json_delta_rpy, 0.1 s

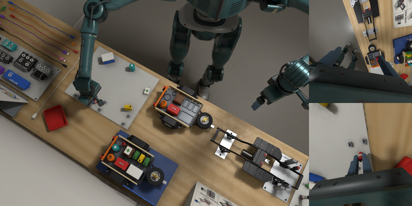R 480 -514 904, -1 0 -100, 92 -40 -1, 13. L 516 187 1269, 0 0 -100, 57 -82 0, 110. Base. Camera 880 -163 2172, -32 -4 -95, -13 99 0

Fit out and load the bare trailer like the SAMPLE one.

{"right": {"position": {"x": -1.0, "y": 6.4, "z": 21.5}, "grip": 0.00}}
